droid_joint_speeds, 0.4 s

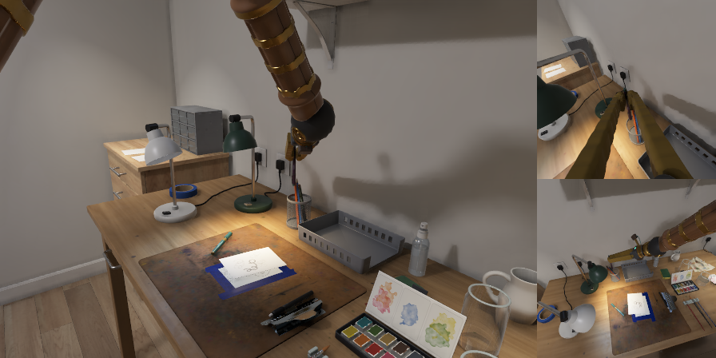R joints -17 30 107 110 36 46, 950 472 1003, 51 73 -45, 82 -57 0, 6. Camera 263 -290 1254, 58 75 -31, 80 -61 1

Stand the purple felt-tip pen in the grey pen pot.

[0.00, 0.06, 0.04, 0.12, 0.04, -0.15, 0.95]
